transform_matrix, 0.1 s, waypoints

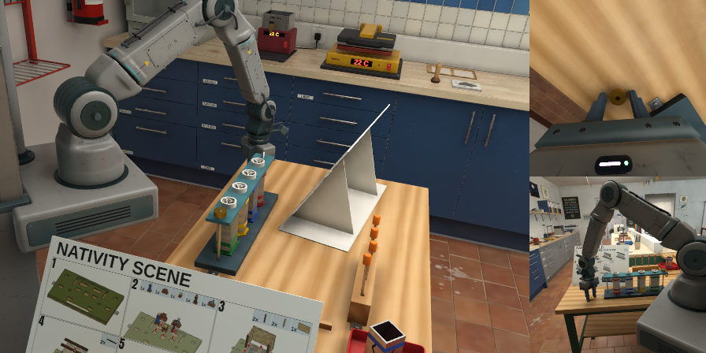R 566 50 17, 1 0 -100, 6 -100 0, 42. Base. Camera -243 -1072 714, 54 71 -45, 82 -57 8
matrix: 0.998 0.056 0.008 0.566 0.056 -0.998 0.001 0.050 0.008 -0.001 -1.000 0.017; gripper: 0.042
base: 0.000 0.000 0.000

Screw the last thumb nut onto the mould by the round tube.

matrix: 0.998 0.057 0.008 0.566 0.057 -0.998 0.001 0.050 0.008 -0.001 -1.000 0.017; gripper: 0.000
base: 0.000 0.000 -0.001
